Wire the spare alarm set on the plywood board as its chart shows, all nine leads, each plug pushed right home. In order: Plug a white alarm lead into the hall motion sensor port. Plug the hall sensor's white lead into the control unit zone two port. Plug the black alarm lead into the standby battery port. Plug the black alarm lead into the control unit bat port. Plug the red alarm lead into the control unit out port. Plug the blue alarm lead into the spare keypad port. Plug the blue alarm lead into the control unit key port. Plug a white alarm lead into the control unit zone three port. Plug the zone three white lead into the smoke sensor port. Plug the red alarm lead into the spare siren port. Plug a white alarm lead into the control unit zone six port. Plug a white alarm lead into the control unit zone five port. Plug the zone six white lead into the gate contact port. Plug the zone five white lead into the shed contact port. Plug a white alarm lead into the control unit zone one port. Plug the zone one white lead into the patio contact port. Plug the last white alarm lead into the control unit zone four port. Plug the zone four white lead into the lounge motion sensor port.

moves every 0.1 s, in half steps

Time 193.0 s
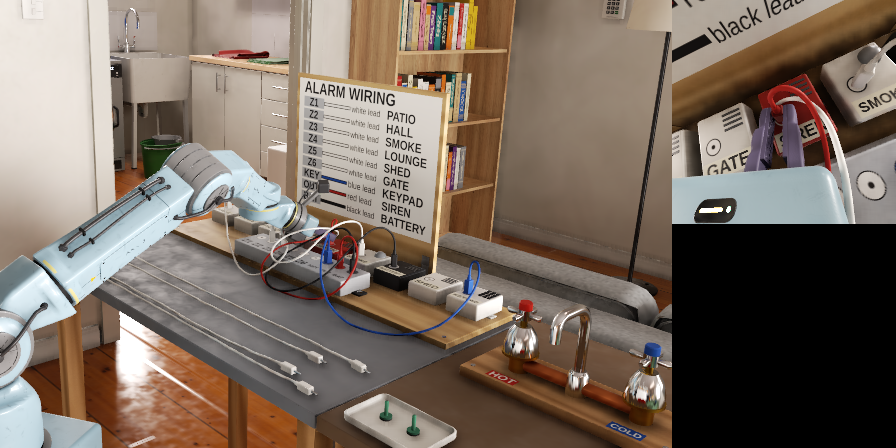C516 R504625662575550543549500413011e446571565

hold
R500496500501500498510
R500496500501500498506
hold
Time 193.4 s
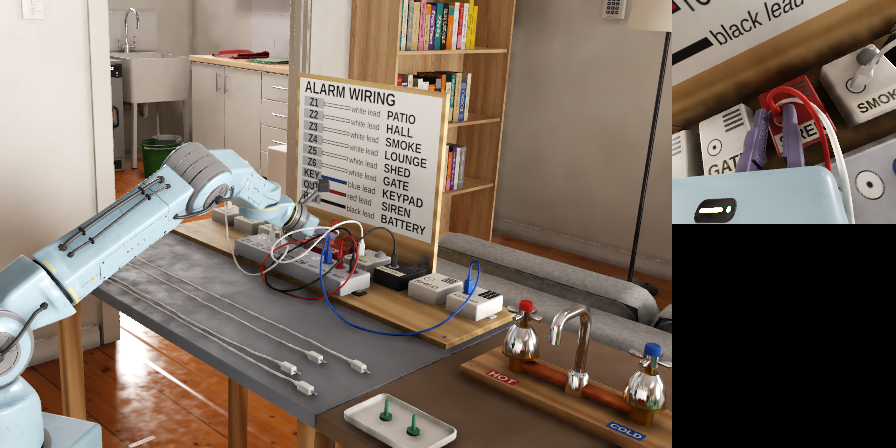C516 R504624661575550543549500413019e446571565

hold
R498502499
R493500493
R485492486
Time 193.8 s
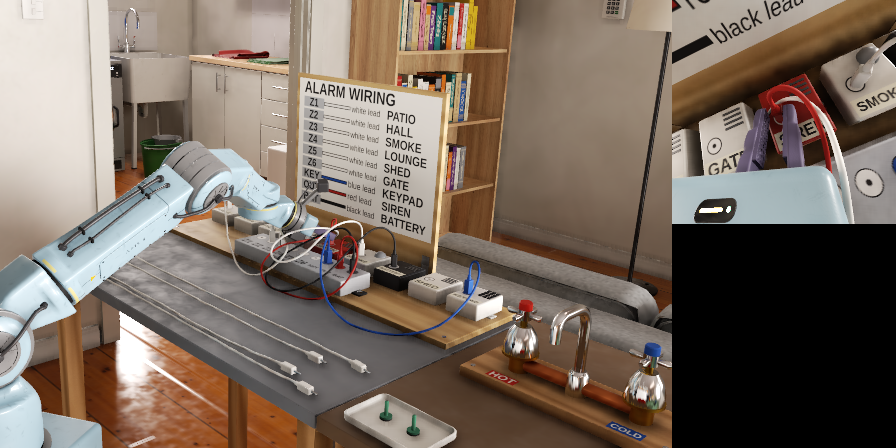C516 R503624661575550543549500413017e446570565

R476482482
R469468482
R466452483e486458477
R469438478501502503500
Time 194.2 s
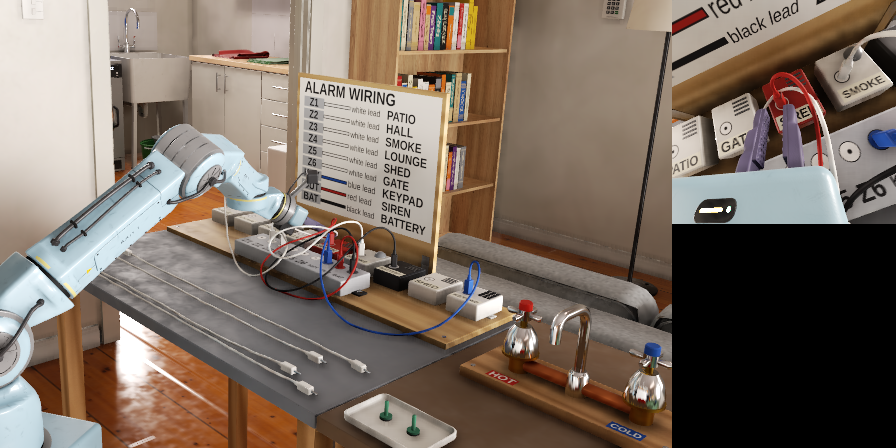C516 R497617657576550543549500413017e444562560

R472428470507508507500
R479434458518518516500
R493458441528530530500
R504482431537540538500
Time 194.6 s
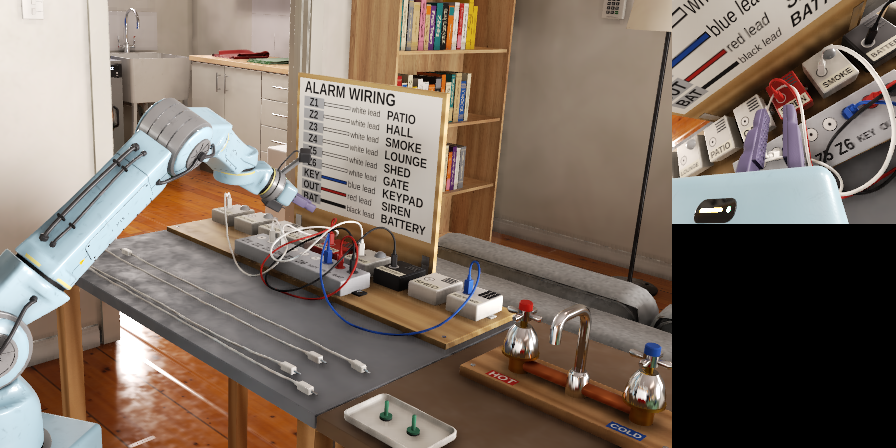C516 R493604648574554540536517408017e441550551

R508494432540546537500e516476449
R510500435540548535500e517484454
R511502434538550534500e514484456
R510502435536550533500
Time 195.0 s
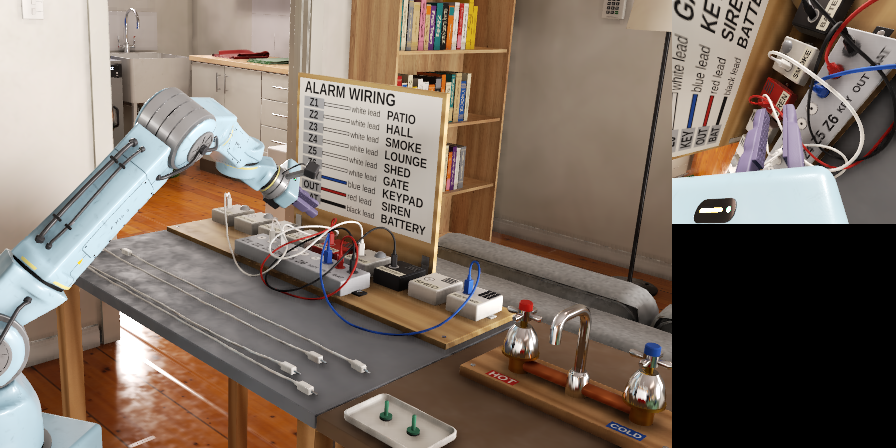C516 R495603633571563531494549413017e444546541

R511506438537550531500
R511506438536552530500
R511502438535554527500
R512504441535556527500e510492466
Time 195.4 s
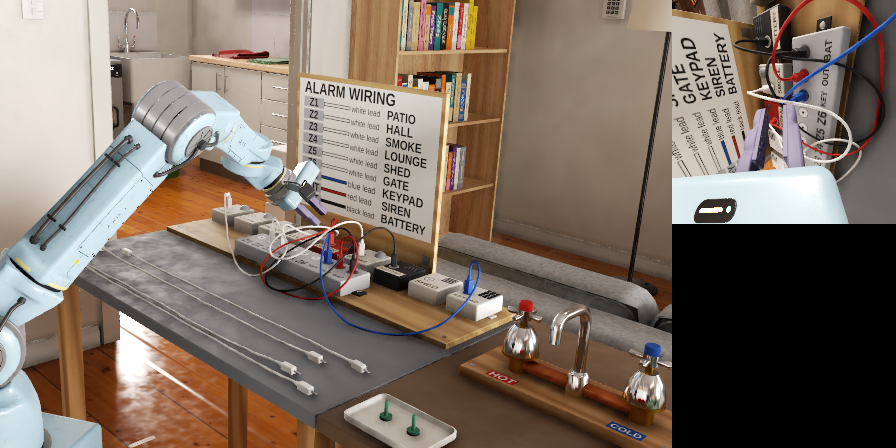C516 R497604619567571522452564440017e445542532

R512504441534558524500e510496466
R512504441531558522500e505494470
R512502441530560519500e504492472
R513504442531562518500
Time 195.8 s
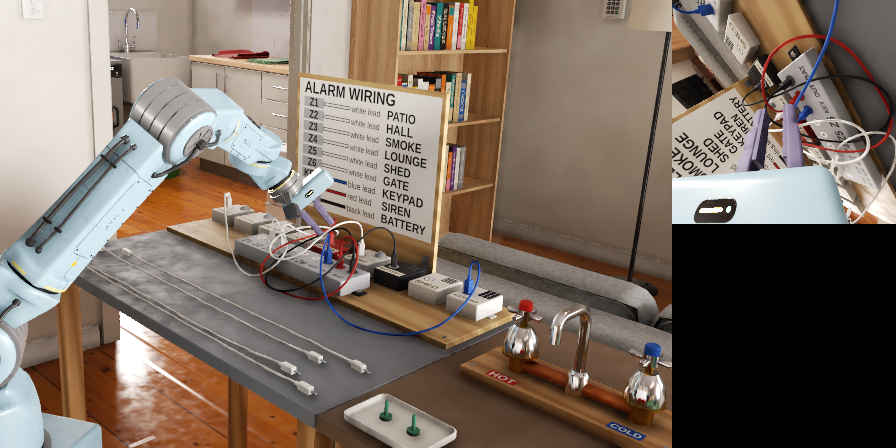C516 R499605606562578512424563486017e446541525

R512504444530560517500
R512504444528560515500
R513502442527564513500
R513502442527566510500e502496478
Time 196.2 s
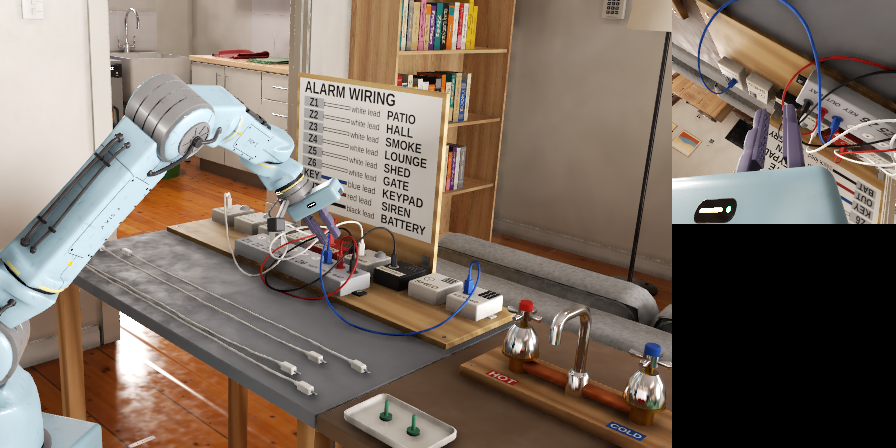C516 R502606594556583502423552536017e446539520

R513502442525564509500
R516504441523564508500
R516504441523566505500
R516506441522568502500
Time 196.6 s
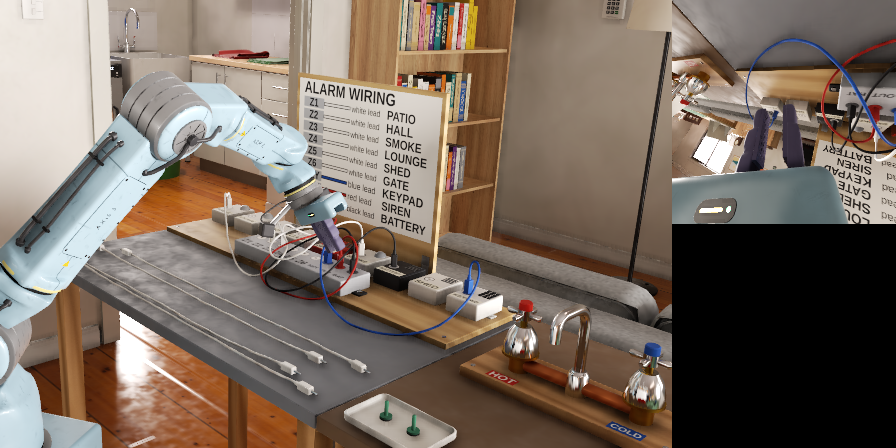C516 R505606581550586491450537578017e446538515

R516506441519566500500e502498482
R515506439518568497500e506500480
R516510437518568497500
R516512437518566495500
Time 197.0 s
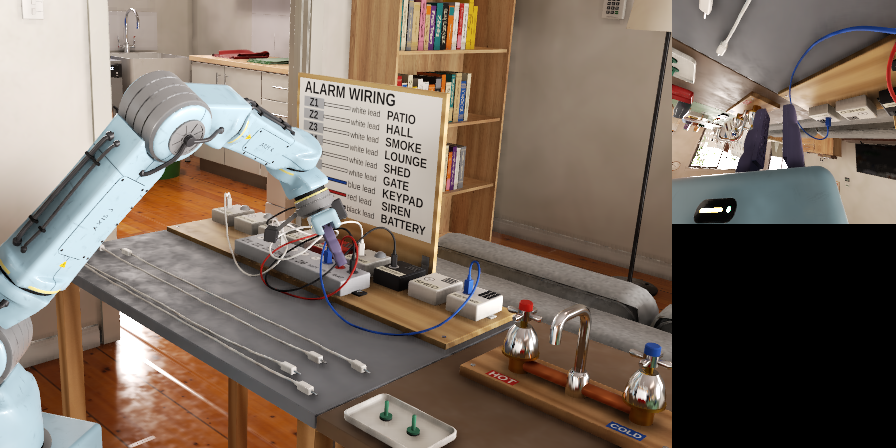C516 R509608567543588480496524597017e447537511

R519514434517568492500
R518520431515568491500
R517530428514568490500e512508481
R518542424510566488500e518514479
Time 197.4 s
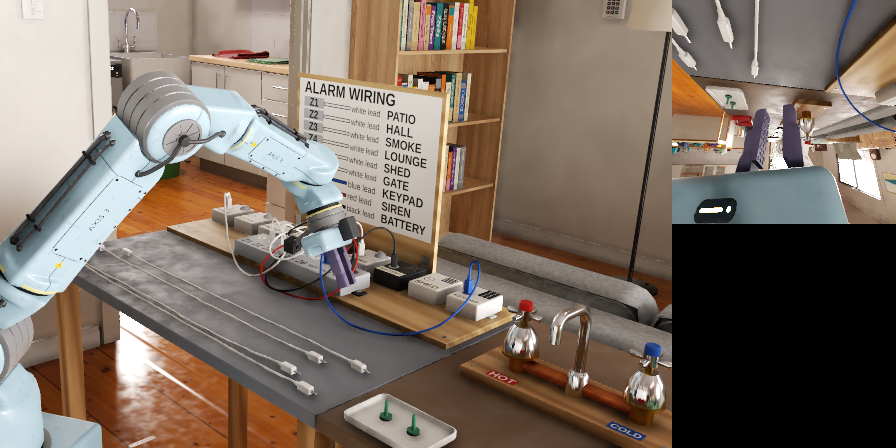C516 R513612552536588469547511588017e448538507

R518554424509560487500
R516556434508550488500
R513546449506536490500
R508530469502522494500
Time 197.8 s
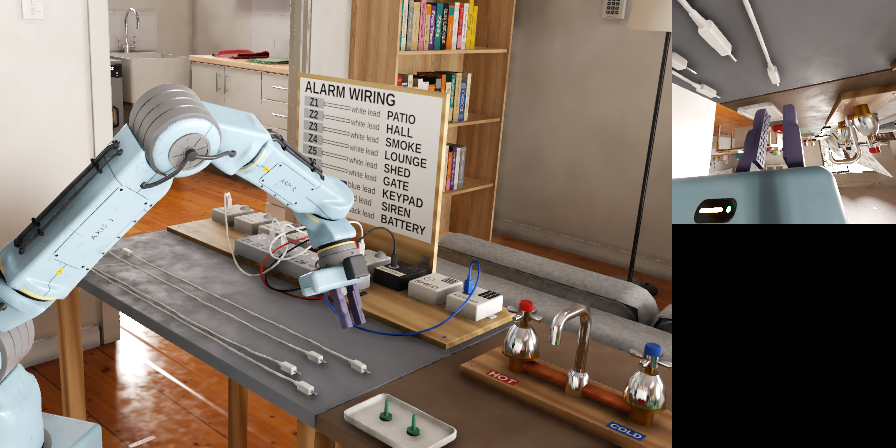C516 R516624538531587462576501564017e452541504

R501512487499508497500
hold
hold
hold
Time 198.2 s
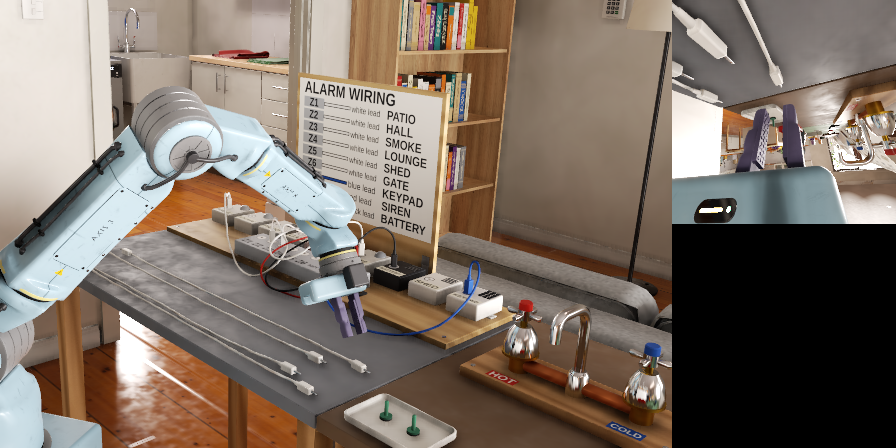C516 R516625536531586460579500562017e452541504

R504514498
R508528495
R509542494
R508546495500498500500e523524493
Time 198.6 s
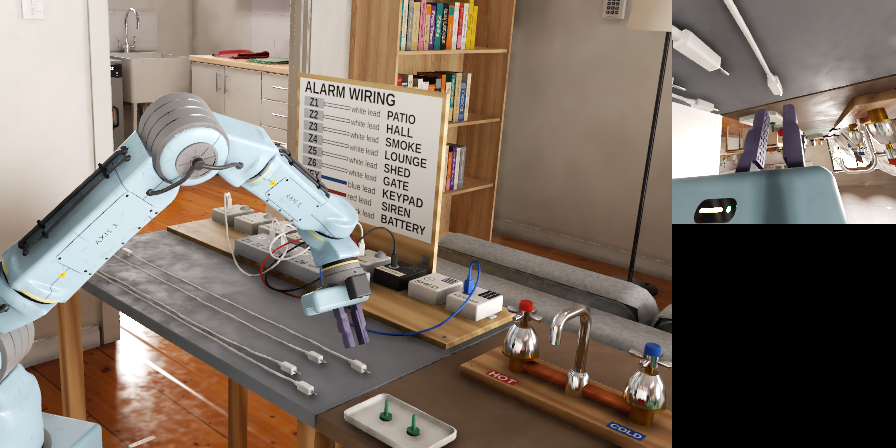C516 R517631535531587460579500562017e455544504

R505542496
R502532497
R498522499
R499516502
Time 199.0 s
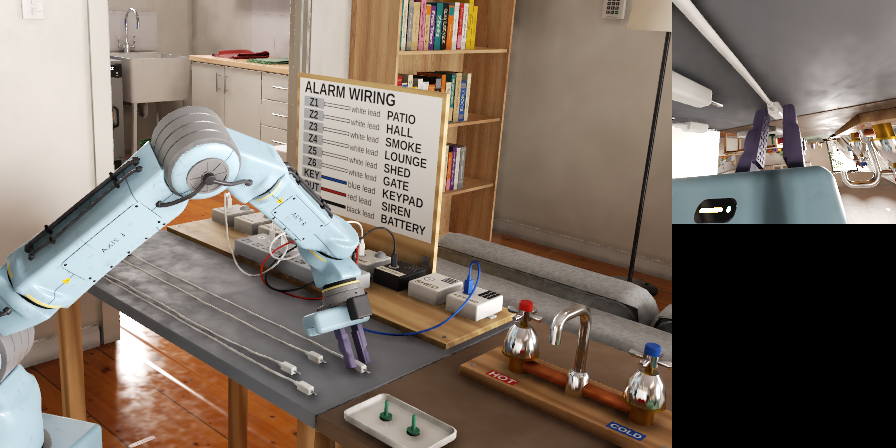C516 R518638535531587461578500562017e458548503

hold
R500506500
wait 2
R500504500502500501492
R500502500502500501492
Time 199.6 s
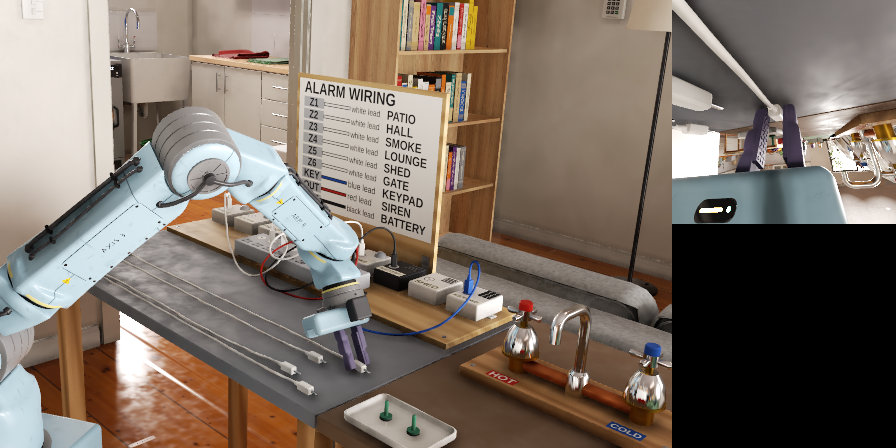C516 R518638535531587461578500562017e458548503

R499502502500500500492
R501500503500500500488
hold
hold
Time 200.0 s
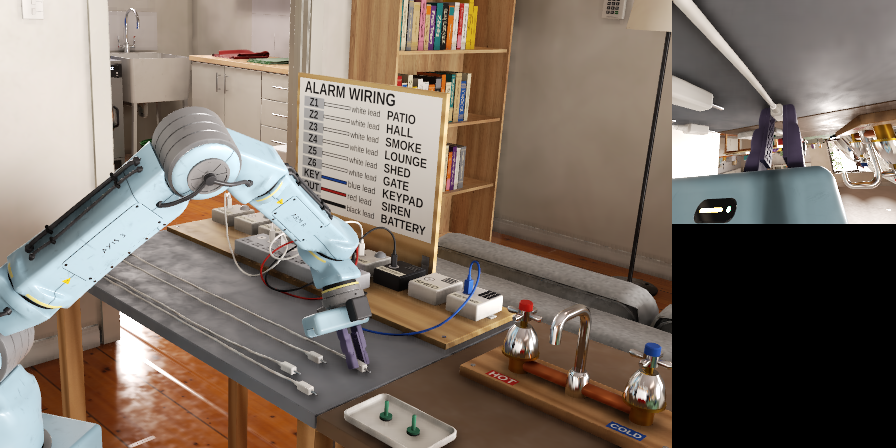C516 R518638535531587461578500562011e458548504

hold
R500480500500494500500
R497458505501486503500
R490444520502472508500
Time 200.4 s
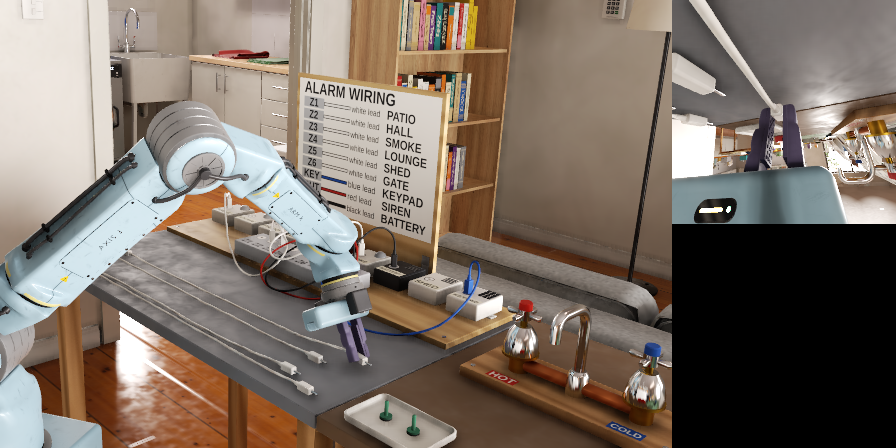C516 R518634535532587463575501566011e456545503

R485442535501460513500e473472483
R476442549503452518500e477476483
R471446557503444521500e480480487
R469448563503438521500e481484488
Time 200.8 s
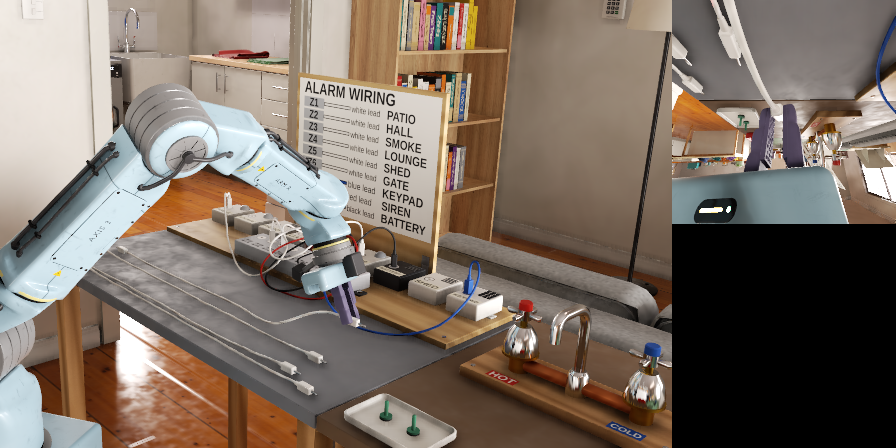C516 R513622545532592476547507588011e451540500

R467448567504436519500e485488490
R466450568505434518500e489492491
R466454568505432515500e494496494
R466458568502432511500
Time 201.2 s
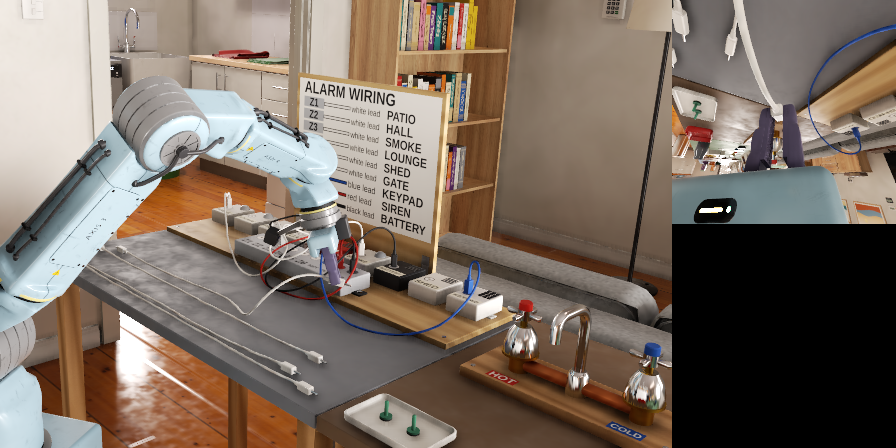C516 R505610560527596494497507600011e448538498

R463464569499432509500
R465466570497430508500e513510513
R466472568496432507500e517514518
R466478568493432507500e517516530
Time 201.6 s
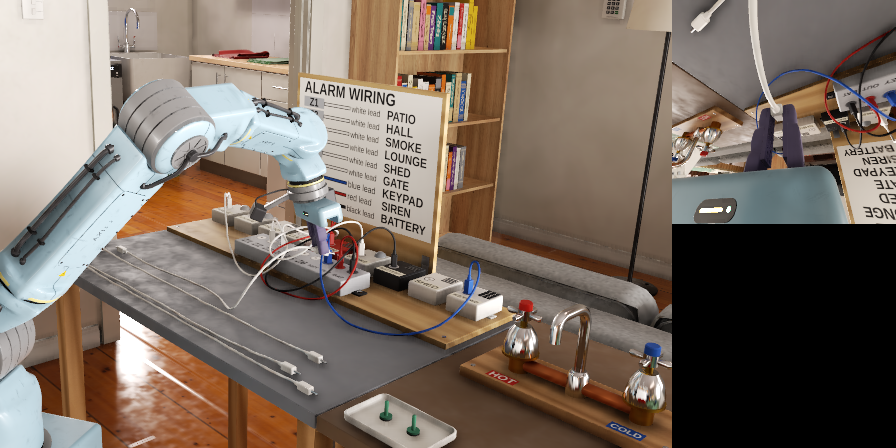C516 R498603575521598505448507585011e450539501

R463480569491432506500
R465486566490432508500
R465490566488432507500
R467494567487432506500
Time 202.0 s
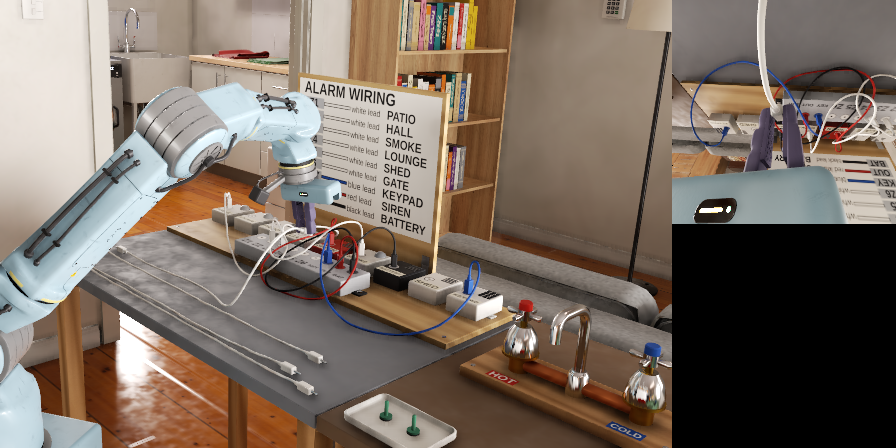C516 R490599590512599506412508547011e453543512

R466496564485432505500e510524563
R467496562486432503500e507524564
R470498559486432500500e495518563
R469498556484432495500e485514564
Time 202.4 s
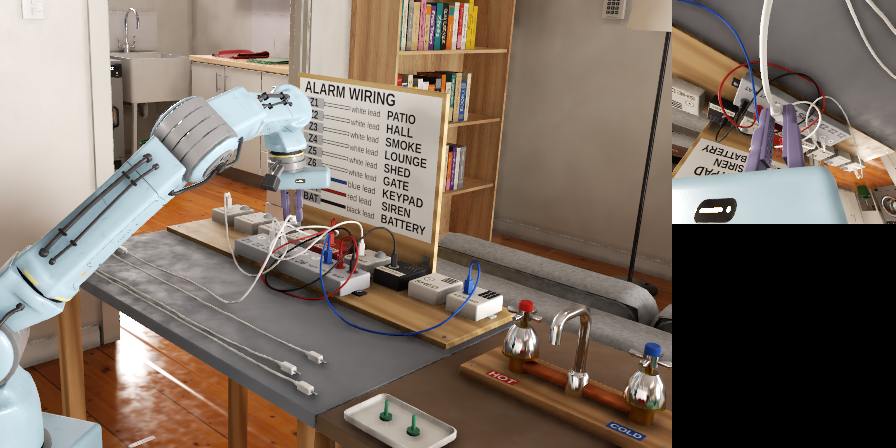C516 R483599604508600500400508496011e453547526

R471500553484434492500e480510561
R473500549481436488500e476506560
R474500548479436484500e471504557
R474502545477438481500
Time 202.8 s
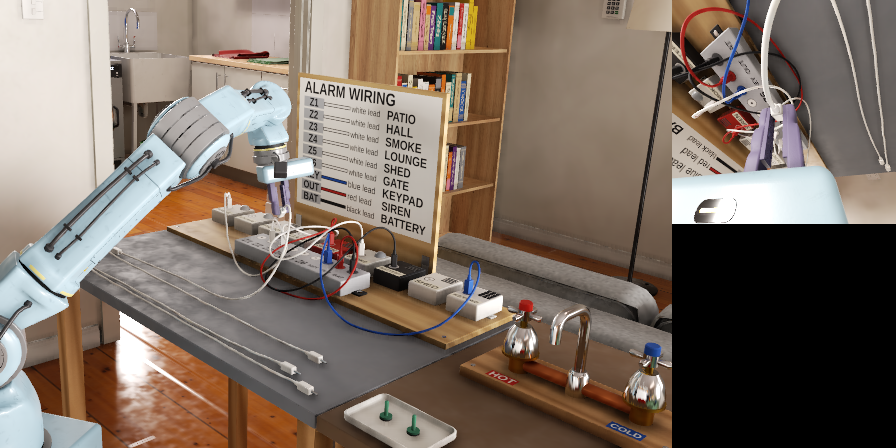C516 R477599615518598492416512448011e448549539

R477502540475440477500
R481502538473440476500
R486502536474442474500
R495500535476442471500e474496526
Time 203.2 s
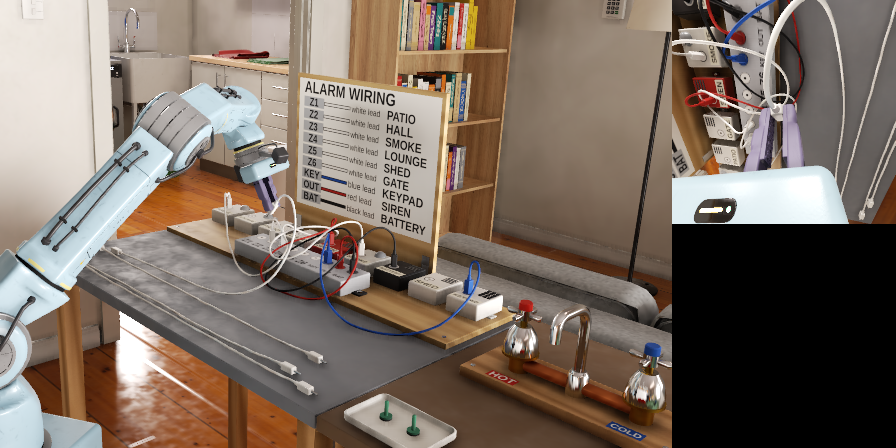C516 R473599624540591487450510414011e440549550

R502500530477442469500e481496514
R513502527482444465500e488492500
R523502524488446459500e496488488
R531502522493448455500
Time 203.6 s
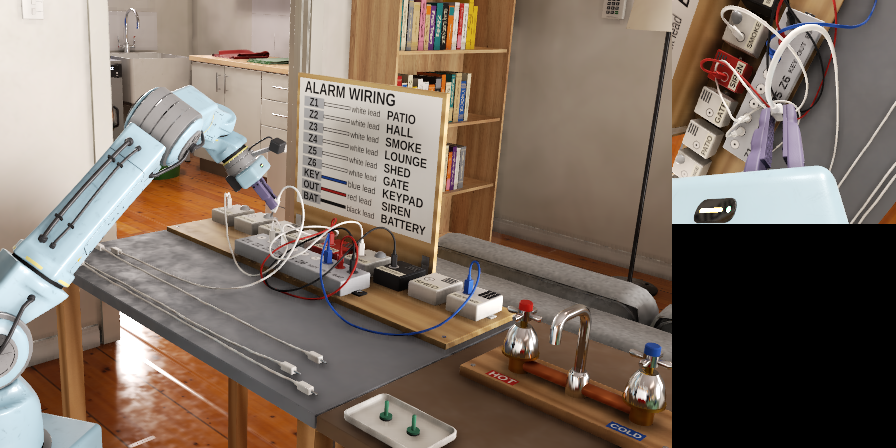C516 R475599630567575498492504400011e437547550

R532502520494452454500
R528500515498460458500
R519500512502470471500
R510502506502484485500
